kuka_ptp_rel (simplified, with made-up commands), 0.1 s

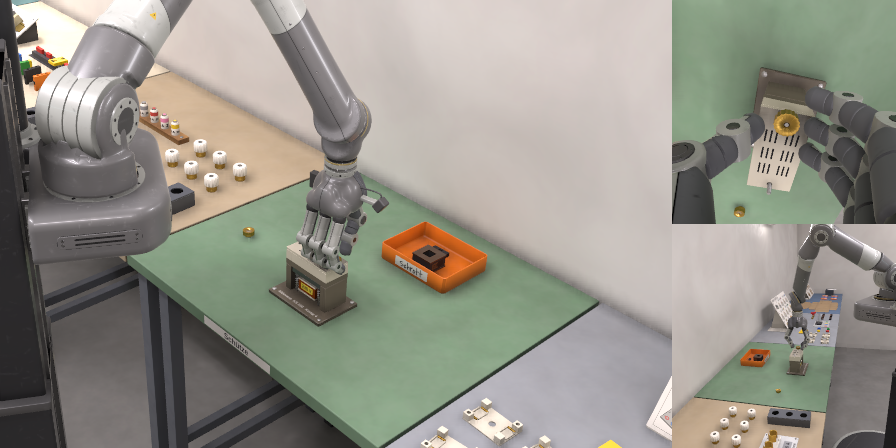R joints -53 53 -36 117 55 37 102, 489 167 133, 0 0 -100, -79 -61 0, 36, tips 0 -30 176, 30 27 178, 0 29 178, -30 27 178. Torso joints 964. Base. Camera 63 -1297 1123, 24 82 -52, 97 -25 4

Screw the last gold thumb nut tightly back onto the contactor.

PTP_REL {A1 -1.01, A2 -1.73, A3 -0.82, A4 0.42, A5 -2.65, A6 0.78, A7 -0.84}
GRIP(38.5)
SET_thumb({thumb_x 0.0, thumb_y -1.4, thumb_z -0.1})
SET_index({index_x 0.0, index_y 0.6, index_z -0.9})
SET_middle({middle_x 0.0, middle_y 1.2, middle_z -0.1})
SET_ring({ring_x 0.0, ring_y 1.6, ring_z -0.8})
